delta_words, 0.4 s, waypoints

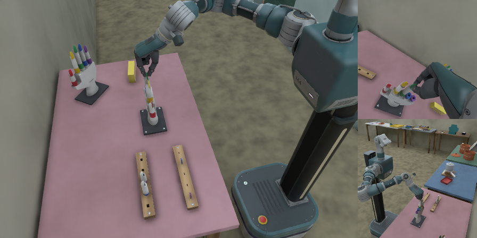R -133 596 754, -12 99 -7, -98 -13 -14, 0, tips 15 39 124, 16 53 126, 7 45 63, -10 43 56, -22 41 51. Base. Camera 856, -3 74 67, 100 4 0

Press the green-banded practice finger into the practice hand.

R up 1 tipaway 0t500498500i500502500m500499501r500500500l500500500 B499499500
